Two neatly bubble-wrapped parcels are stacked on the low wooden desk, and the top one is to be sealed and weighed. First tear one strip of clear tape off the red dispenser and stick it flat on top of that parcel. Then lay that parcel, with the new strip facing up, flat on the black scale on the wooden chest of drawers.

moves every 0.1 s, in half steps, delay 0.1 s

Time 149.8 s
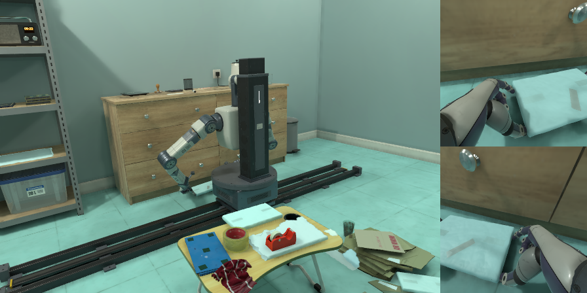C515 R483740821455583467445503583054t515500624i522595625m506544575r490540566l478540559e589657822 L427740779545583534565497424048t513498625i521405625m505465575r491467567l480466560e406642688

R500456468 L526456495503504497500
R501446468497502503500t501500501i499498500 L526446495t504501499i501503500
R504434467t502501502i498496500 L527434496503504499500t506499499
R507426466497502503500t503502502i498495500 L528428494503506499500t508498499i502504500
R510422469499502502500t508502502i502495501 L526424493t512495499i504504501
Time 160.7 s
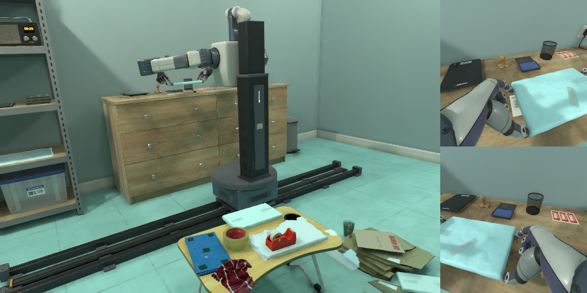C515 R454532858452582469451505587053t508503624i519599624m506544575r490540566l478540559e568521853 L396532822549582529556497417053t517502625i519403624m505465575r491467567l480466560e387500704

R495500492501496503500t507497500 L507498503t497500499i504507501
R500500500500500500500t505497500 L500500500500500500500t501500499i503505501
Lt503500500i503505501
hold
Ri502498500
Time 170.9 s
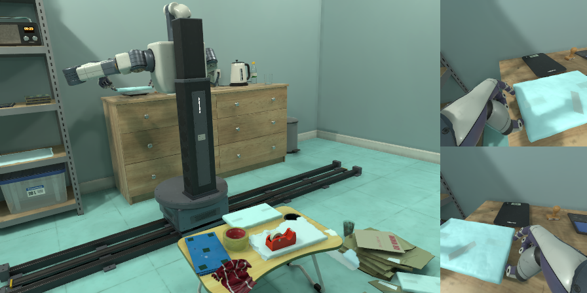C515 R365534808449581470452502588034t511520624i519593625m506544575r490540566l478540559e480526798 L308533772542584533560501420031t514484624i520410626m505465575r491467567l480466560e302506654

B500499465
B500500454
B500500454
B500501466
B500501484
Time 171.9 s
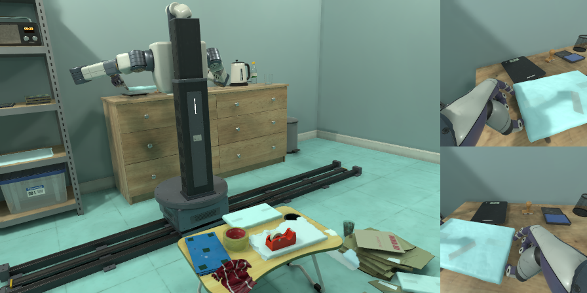C515 R386534818445581478465502594034t511520624i519593625m506544575r490540566l478540559e497527791 L324533791546584527548501412031t514484624i520410626m505465575r491467567l480466560e300506675

hold
R488498493 L510500506
R479500505500496504500 L502500518
R469500520500494504500 L493502529
R457502533 L482504542503504499500
R450502541501494503500 L475504548
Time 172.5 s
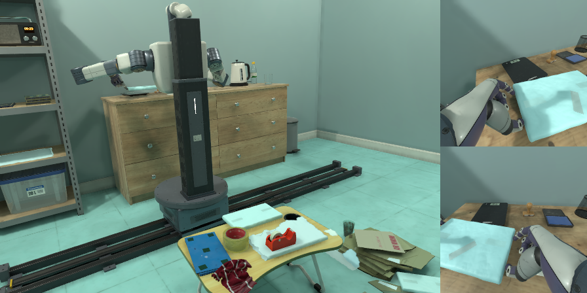C515 R384534821445580477464502593034t511520624i519593625m506544575r490540566l478540559e495527791 L322533793546584527548501412031t514484625i520410626m505465575r491467567l480466560e300506677

R443502547501494503500 L470504557503502499500
R441502554501494503500 L467504562503500499500
R437502557501494503500 L464504565503498499500
R437502557503494503500 L462502565
R439502552 L466502562502498501500
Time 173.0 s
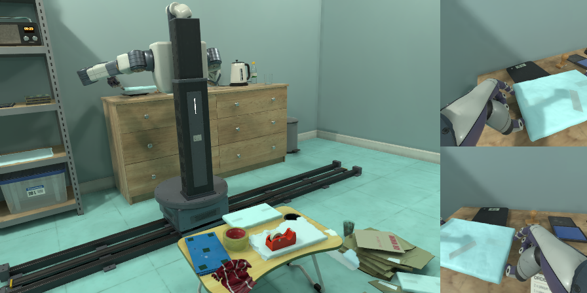C515 R373535835446580476462502592034t512519624i519593625m506544575r490540566l478540559e482523793 L311534806546584528548502412031t515484625i519409626m505465575r491467567l480466560e303508689

R443502547503496503500 L470504557
R450504541 L476506551
R457506533 L483508545503500499500
R461508528 L488512543
R463510524 L489514539
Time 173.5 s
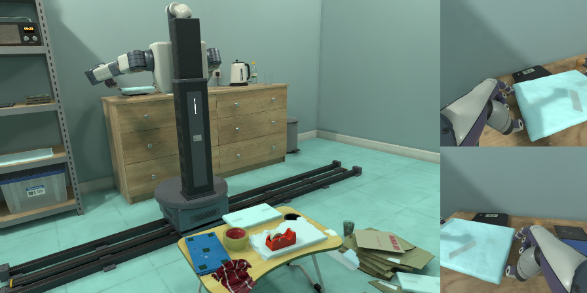C515 R362537849446580476460500592034t512519624i519593625m506544575r490540566l478540559e467518793 L300536819546584529549503413031t515484625i519409626m505465575r491467567l480466560e309508703

R464512522 L492514538
R466514521 L495514536
R470510516 L498512533
R473508509 L502510529
R478502500
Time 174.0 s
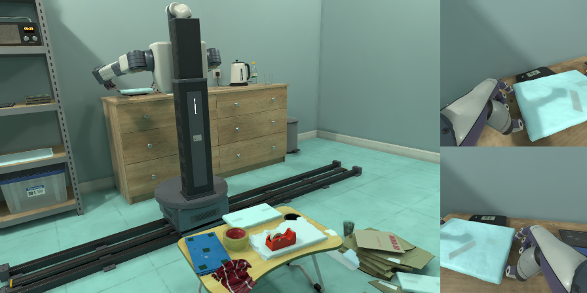C515 R357541856446580476460500592035t512519624i519593625m506544575r490540566l478540559e456514791 L295540826545584529549503413031t515484625i519409626m505465575r491467567l480466560e315507713

L511500511
hold
hold
hold
R486500491 L516500508
R486502491500496504500 L516504508
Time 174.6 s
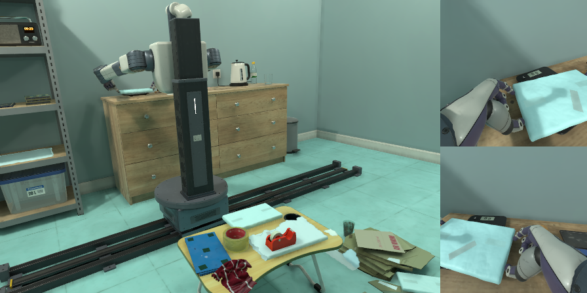C515 R356541857446581476460500592035t512519624i519593625m506544575r490540566l478540559e453513790 L295540827545584529549504413031t515484625i519409626m505465575r491467567l480466560e317507716

R488506491 L516508508
R486506491 L516508508
R486508491 L516508508
R486506491 L516508508502502501500
R486508491 L516508508
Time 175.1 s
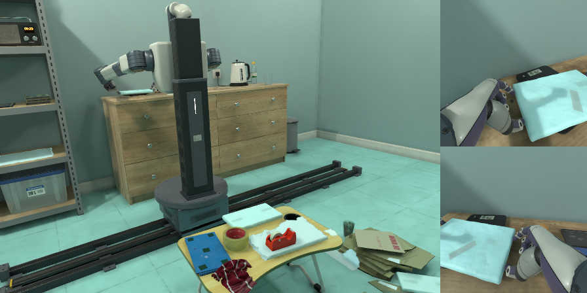C515 R356543857445580476460499592034t512519624i519593625m506544575r490540566l478540559e453514790 L295542827545584529550504413031t515484625i519409626m505465575r491467567l480466560e317508716

R486512491 L516508508
R486512491 L515508510
R500500500500500500500 L499502502500500500500
L499500502
hold
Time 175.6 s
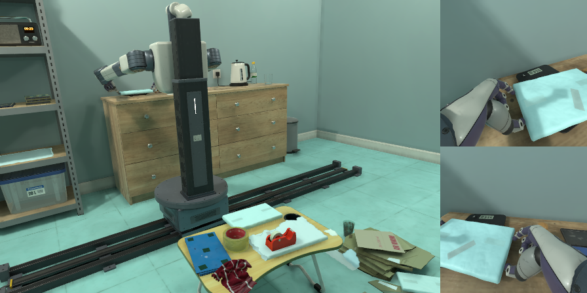C515 R356544858445580477460499592033t514520624i521592625m506544575r490540566l478540559e453514790 L294543827544585530549505413032t518485625i521409626m505465575r491467567l480466560e317508716

Rt502493501 Lt498499500
Rt504490501 Lt496499500
R498498499t502494500 L502498501t499476483i495528502m501492498r500495500l498497500
R507498503t500503499i500501500 L494500498t504469458i499557492
R516496504i500503500 L486498491t506477454i501555490
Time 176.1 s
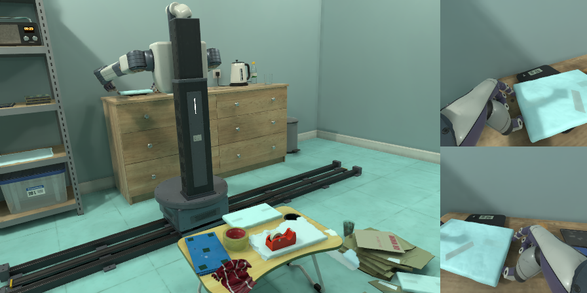C515 R356544858445580477460499592040t515512625i521590625m506544575r490540566l478540559e453514790 L294543827544585530549505413026t515479623i519413627m506464575r491466567l480465560e317508716

R522492498t499491500i499509500 L484494485t504494470i501524494m500497501r499497499l499498499
R524484488t500477501i497515499 L490486477t502500491i500502499
R525472473t500474500i495512498 L498474465t501499498i499496502
R532464461t500482498 L505460453i500498501r500499500
R534456451 L513452445
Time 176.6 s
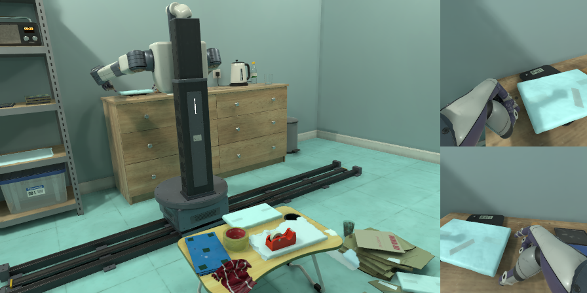C515 R362540855444580477460499592066t515493625i518605624m506544575r490540566l478540559e461517792 L292539821544585530549505413000t521457582i518457623m506456574r490460566l477462559e314508711

R538452446t500496499i498500500 L520450437i500498501
R540446440i499500500 L527448429i499498501
R544444436 L529446423i499498501e464482415
R545442434 L529444423e470476418
R545446434e555490506 L531444424
